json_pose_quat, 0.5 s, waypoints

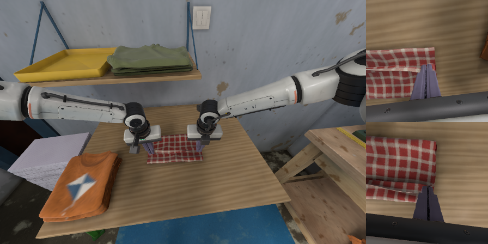R 485 -119 887, 16 1 -99, -7 -100 -2, 2. L 494 109 886, 16 -1 -99, -8 100 -2, 1. Base. Head -6 43. Camera 152 -8 1379, 73 -7 -68, -10 -100 0
{"right": {"position": [0.485, -0.119, 0.887], "rotation": [0.009, -0.996, 0.035, -0.081], "gripper": 0.002}, "left": {"position": [0.494, 0.109, 0.886], "rotation": [0.080, -0.039, 0.996, -0.008], "gripper": 0.001}, "base": [0.000, 0.000, 0.000], "head": [-0.099, 0.750]}

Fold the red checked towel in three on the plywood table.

{"right": {"position": [0.477, -0.120, 0.878], "rotation": [0.002, -0.999, 0.001, -0.054], "gripper": 0.000}, "left": {"position": [0.487, 0.110, 0.878], "rotation": [0.055, -0.004, 0.998, 0.001], "gripper": 0.000}}
